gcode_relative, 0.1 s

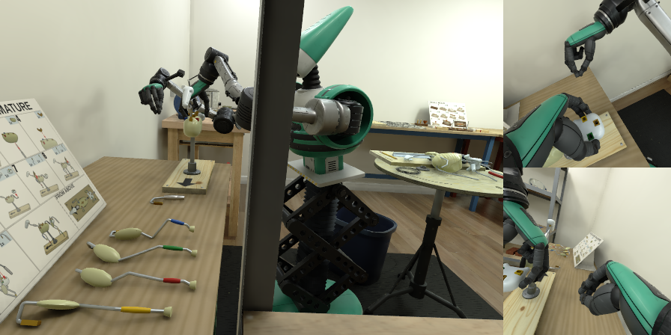R 601 -188 1059, -13 52 -84, 52 76 39, 0, tips 16 41 123, 24 50 125, 6 50 124, -10 42 60, -22 41 55. L 461 -121 1054, -25 -20 -95, -95 25 20, 46, tips 16 -15 124, 24 -77 125, 6 -77 125, -10 -43 56, -22 -42 51. Base. Camera 632 1069 1190, -31 -92 -26, -95 30 7

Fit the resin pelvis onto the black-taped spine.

T2 G91 G1 X0.0 Y0.0 Z0.0 A0.0 B0.0 C0.0 S49.4
T2 M100 (thumb) 0.0 2.9 0.0
T2 M100 (index) 0.2 -3.2 0.2
T2 M100 (middle) -0.7 -2.3 0.0
